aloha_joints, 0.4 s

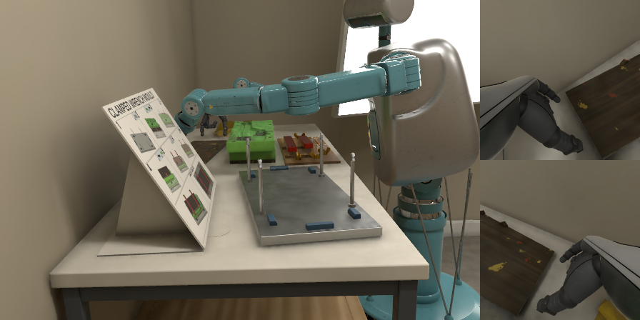R joints 78 10 -24 52 35 -68 19, 764 -153 836, 1 33 -94, 100 0 1, 54, tips 16 0 124, 15 93 125, 6 44 74. L joints 97 35 -82 42 97 -48 10, 763 305 837, 1 -34 -94, -100 -3 0, 53, tips 15 0 125, 15 -93 125, 6 -44 74. Torso joints 166. Base. Camera 299 1494 1136, 21 -95 -24, -98 -20 -5
[1.698, 0.607, -1.425, 0.736, 1.693, -0.837, 0.166, 0.55, 0.015, 0.000, 0.125, 0.015, -0.093, 0.125, 0.006, -0.044, 0.074, 1.354, 0.170, -0.420, 0.910, 0.608, -1.193, 0.338, 0.56, 0.016, 0.000, 0.124, 0.015, 0.093, 0.125, 0.006, 0.044, 0.074, 0.166, 0.000, 0.000, 0.000]

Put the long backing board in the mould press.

[1.675, 0.581, -1.483, 0.729, 1.722, -0.773, 0.179, 0.55, 0.015, 0.000, 0.125, 0.015, -0.093, 0.125, 0.006, -0.044, 0.074, 1.336, 0.132, -0.432, 0.853, 0.586, -1.125, 0.347, 0.56, 0.016, 0.000, 0.124, 0.015, 0.093, 0.125, 0.007, 0.044, 0.074, 0.167, 0.000, 0.000, 0.000]
